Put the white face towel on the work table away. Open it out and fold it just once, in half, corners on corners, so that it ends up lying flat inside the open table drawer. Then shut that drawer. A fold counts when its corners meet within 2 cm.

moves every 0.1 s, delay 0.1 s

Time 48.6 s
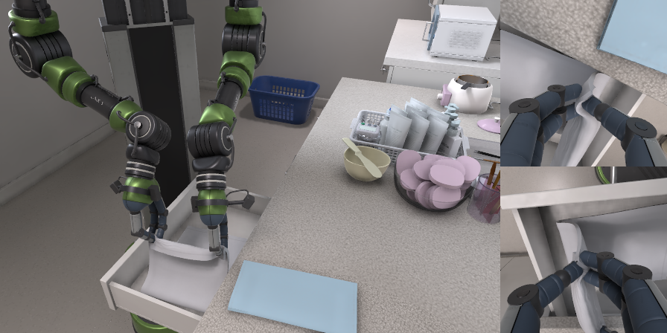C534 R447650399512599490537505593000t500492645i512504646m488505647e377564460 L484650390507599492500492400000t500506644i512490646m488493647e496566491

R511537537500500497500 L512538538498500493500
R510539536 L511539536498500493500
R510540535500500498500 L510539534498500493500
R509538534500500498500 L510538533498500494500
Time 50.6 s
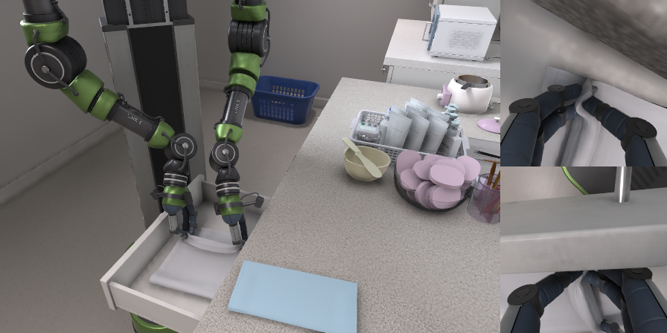C534 R456678429515598489537504593000t500492645i512504646m488505647e390566450 L494678420519597489499489401000t500506644i512490646m488493646e499565503

Rt500518489i500489493m500486492 Lt500483489i500515492m500514492
Rt500498498i500507499m500505498 Lt500504498i500497498m500496498
Rt500483501i500520501m500519500 Lt500519501i500485500m500483500
Rt500480502i500522502m500521501 Lt500522502i500483501m500481501
Rt500482502i500518502m500518501 Lt500520502i500484501m500483501
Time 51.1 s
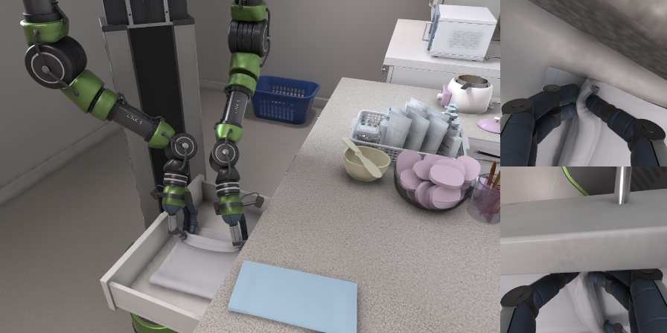C534 R456678429515598489537504593023t500479645i512519646m488519646e390566450 L494678420520597489499489401023t500520645i512480646m488480646e499565503

Rt500493500i500508500m500508500 Lt500508500i500493500m500493500
R500500500i500502500m500502500 Lt500501500i500498500
Rt500501500i500499500m500499500 Li500501500m500501500
hold
R500499500501500500500 L500499499
R499497498502500499500 L499497497502500499500
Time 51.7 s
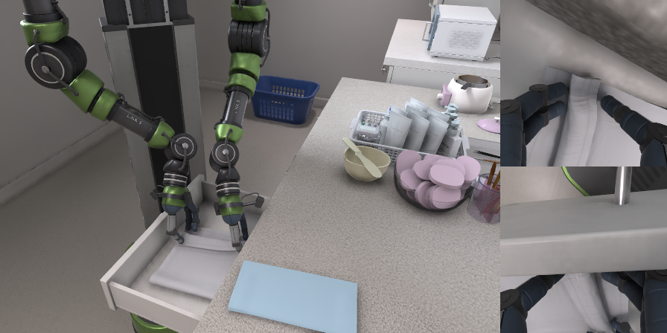C534 R456678429515598490537504593037t500473646i512526647m488526647e390566450 L494678420520597489499489401036t500527645i512474646m488474646e499565503

R498495496504500498500 L498495494504499499500
R497493493507500497500 L497492490507499498500
R496490491509499496500 L495491487509499497500
R496489490510499496500 L495490486510499497500
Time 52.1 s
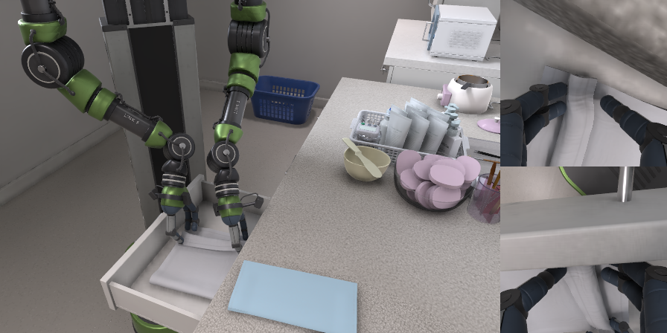C534 R455677428517598495537499593037t500473646i512526647m488526647e386566451 L494677418521597493500493400036t500527645i512474646m488474646e498566500

R496488490509499497500 L494490486510499497500
R497489491508499497500 L495491488509499497500
R498491493507499498500 L496492490507500498500
R499494495 L497494494505500499500
